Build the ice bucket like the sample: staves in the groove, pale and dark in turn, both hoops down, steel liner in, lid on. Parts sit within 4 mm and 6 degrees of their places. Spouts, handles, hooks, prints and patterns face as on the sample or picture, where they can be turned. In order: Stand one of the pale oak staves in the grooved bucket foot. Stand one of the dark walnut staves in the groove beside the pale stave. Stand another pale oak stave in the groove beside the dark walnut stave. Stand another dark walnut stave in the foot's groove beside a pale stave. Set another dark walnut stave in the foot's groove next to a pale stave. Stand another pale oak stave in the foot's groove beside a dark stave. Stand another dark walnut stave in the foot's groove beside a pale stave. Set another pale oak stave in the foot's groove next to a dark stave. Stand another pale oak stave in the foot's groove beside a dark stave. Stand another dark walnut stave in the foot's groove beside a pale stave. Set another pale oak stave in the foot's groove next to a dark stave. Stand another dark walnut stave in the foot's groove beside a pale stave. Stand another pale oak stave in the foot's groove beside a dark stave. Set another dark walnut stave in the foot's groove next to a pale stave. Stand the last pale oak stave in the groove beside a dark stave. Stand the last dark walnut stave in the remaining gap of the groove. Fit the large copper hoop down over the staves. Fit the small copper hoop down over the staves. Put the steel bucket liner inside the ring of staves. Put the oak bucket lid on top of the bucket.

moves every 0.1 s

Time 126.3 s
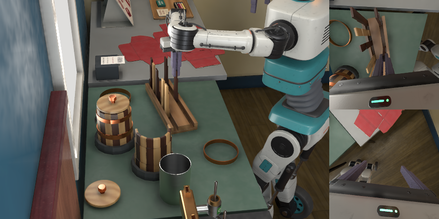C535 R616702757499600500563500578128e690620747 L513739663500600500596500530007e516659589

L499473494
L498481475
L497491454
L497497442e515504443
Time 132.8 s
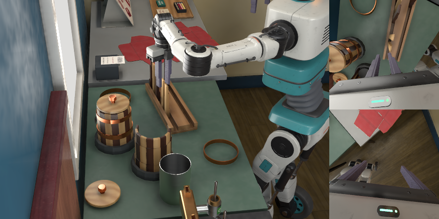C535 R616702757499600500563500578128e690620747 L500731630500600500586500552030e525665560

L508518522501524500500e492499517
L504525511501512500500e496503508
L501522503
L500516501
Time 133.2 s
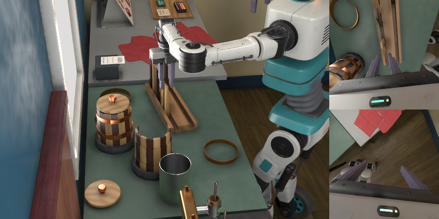C535 R616702757499600500563500578128e690620747 L503740637500600500596500530030e522666565

L500508500500500500500
hold
hold
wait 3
L499499499
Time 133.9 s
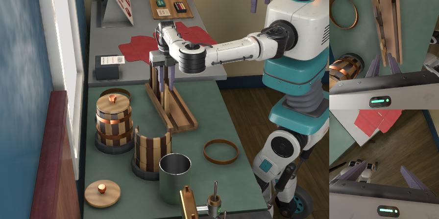C535 R616702757499600500563500578128e690621747 L503742637500600500596500529030e522667565

hold
L500500500
hold
hold
L500500500500500500470
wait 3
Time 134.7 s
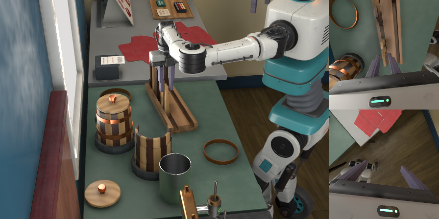C535 R616702757499600500563500578128e690621747 L502742637500600500596500530030e522667565

hold
hold
hold
hold
L500497500
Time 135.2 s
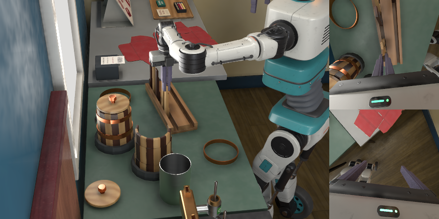C535 R616702757499600500563500578128e690621747 L503742637500600500596500530007e522667565

L500491500
L500484500
L500476500
L498477493500493500500
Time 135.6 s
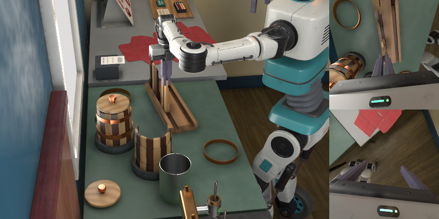C535 R616702757499600500563500578128e690621747 L502734636500600500595500531007e522666564

L494484481500481500500
L491492470500471500500
L489496462500463500500
L487499459500459499500
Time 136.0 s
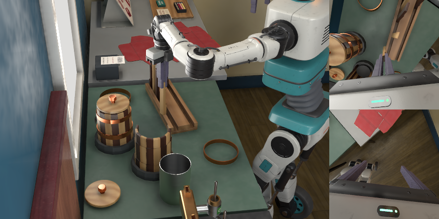C535 R616702757499600500563500578128e690621747 L498730622500600500570500572007e527666555

L487500458500459499500
L487499458500459500500
L487499458499458500500
L487499458499458500500
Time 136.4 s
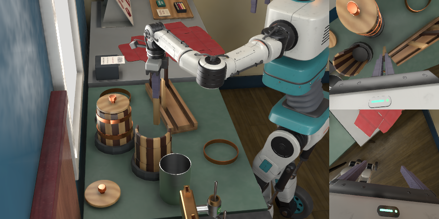C535 R616702757499600500563500578128e690621747 L492730604500600500513500599007e535667544

L487499458500459500500
L487499458500459500500
L487499459499459500500
L488500464499463500500
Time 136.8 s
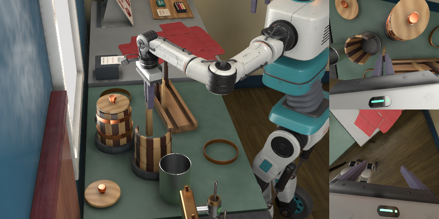C535 R616702757499600500563500578128e690621747 L486730586500600500452500588007e542668538

L488502470500469500500
L487503475500473501500
L487504478499476501500
L489504483499481500500
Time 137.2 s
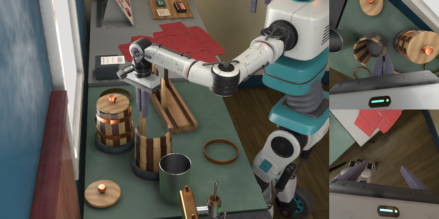C535 R616702757499600500563500578128e690621747 L480731575500600500422500562007e544668536

L493502489500487500500
L496501494500492500500
hold
hold
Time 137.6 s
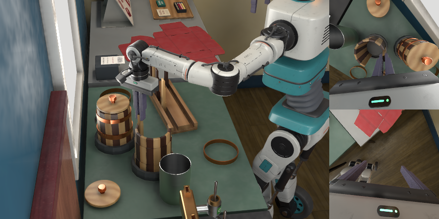C535 R616702757499600500563500578128e690621747 L479732573500600500416500554007e544668536

L500500500
hold
L499504498
L498511496
L498513495
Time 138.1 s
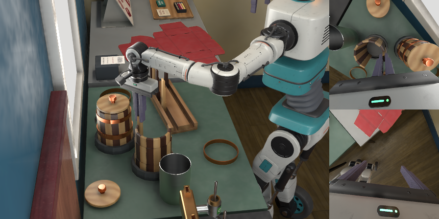C535 R616702757499600500563500578128e690621747 L478733572500600500416500554007e544668536

L498511498
L500510500
L500510500
L500510500
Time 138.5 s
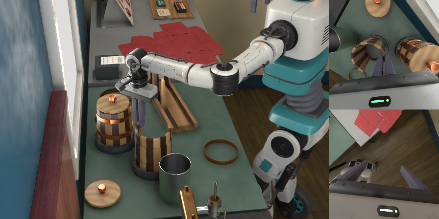C535 R616702757499600500563500578128e690621747 L478739571500600500416500554007e544669536

L500509500
L500505500
L500502500
hold
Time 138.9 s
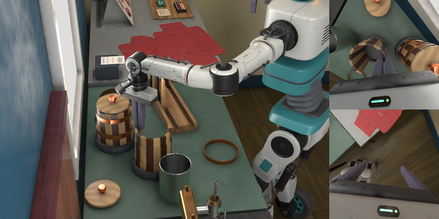C535 R616702757499600500563500578128e690621747 L478741571500600500416500554007e544669536

hold
hold
L500500500500500500523
hold
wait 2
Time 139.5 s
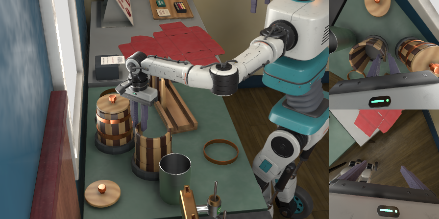C535 R616702757499600500563500578128e690621747 L478742571500600500416500554030e544669536

hold
hold
L500496500
L500490500
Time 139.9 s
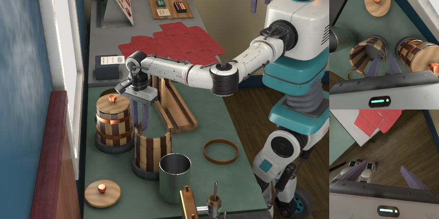C535 R616702757499600500563500578128e690621747 L478740571500600500416500554030e544669536

L500481504500502500500
L502472510500506500500
L504475524500516500500
L506487543500529500500
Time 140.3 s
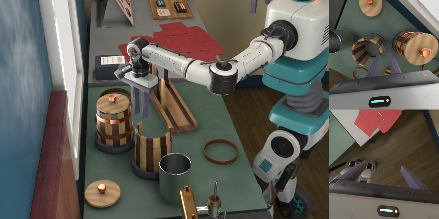C535 R616702757499600500563500578128e690621747 L479730579500600500427500568030e543668537

L507497556500537500500
L508500560500540500500
L509500561500541500500
Re500500500 L509500561500541500500e475497530
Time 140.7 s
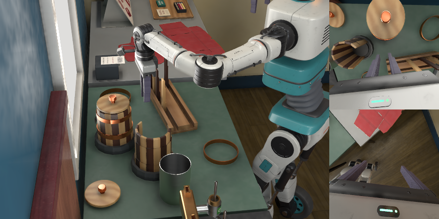C535 R616702757499600500563500578128e690620747 L483730606500600500481500598030e533668547

L509501561500541500500
L508500562501541500500
L508500561500540500500
L508500561500540500500
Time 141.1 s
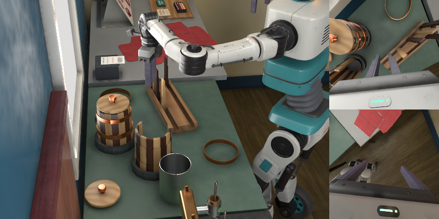C535 R616702757499600500563500578128e690620747 L487730633500600499542501591030e523667564

L509500561501541500500
L509500561501541500500e486496549
L508501558500539500500
L507504554500536501500
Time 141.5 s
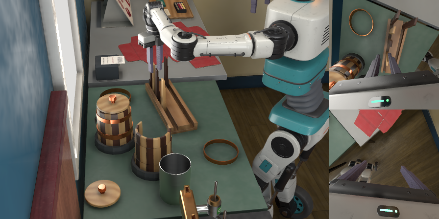C535 R616702757499600500563500578128e690621747 L491730656500600499583500556030e516667586

L506513541501528500500
L503523524501516500500
L500526510501507501500
L500521503
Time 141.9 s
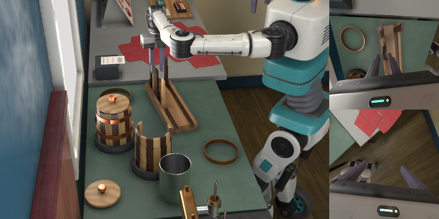C535 R616702757499600500563500578128e690621747 L493740669500600500596500530030e516670597

L500513501
L500505500500500500500
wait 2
L500500500500500500470
hold
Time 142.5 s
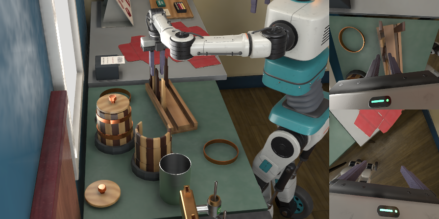C535 R616702757499600500563500578128e690621747 L493742669500600500596500529030e516672597

hold
hold
hold
hold
L500497500
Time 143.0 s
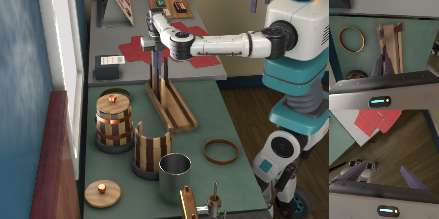C535 R616702757499600500563500578128e690621747 L493742669500600500596500529007e516672597

L500491500
L500483499
L500475497500498500500
L499475487500492500500e501486487
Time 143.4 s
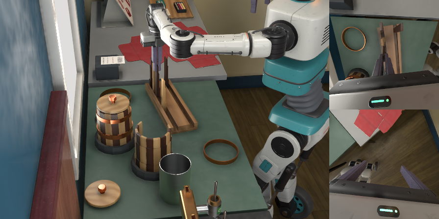C535 R616702757499600500563500578128e690621747 L493735668500600500595500531007e516669596

L497484470500483500500
L494493456500475499500
L493497447500469499500
L494499442500467499500
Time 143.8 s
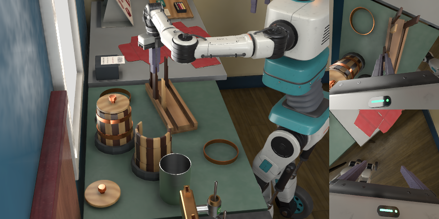C535 R616702757499600500563500578128e690621747 L490731651500600500578500562007e517667580

L494500441500466500500
L494499442500466500500
L494499442499466499500
L494500442499466499500
